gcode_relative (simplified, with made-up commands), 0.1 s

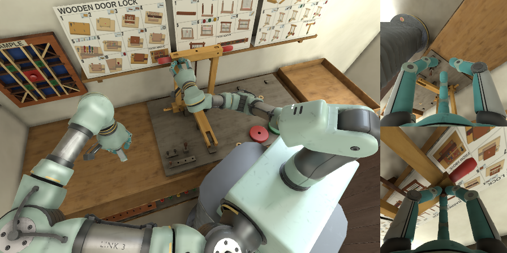R 634 -192 1226, 90 -43 0, 13 28 95, 9, tips 0 -12 146, 11 6 146, -11 6 146. L 470 229 1165, 1 0 -100, 71 71 1, 28, tips 0 22 146, 19 -11 146, -19 -11 146. Base. Camera 85 274 1780, 40 -40 -83, -69 -72 2

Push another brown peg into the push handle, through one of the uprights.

T1 G91 G1 X1.2 Y-0.8 Z-0.1 A0.0 B0.0 C0.0 S0.0
T2 G91 G1 X0.0 Y0.0 Z0.0 A0.0 B0.0 C0.0 S27.2
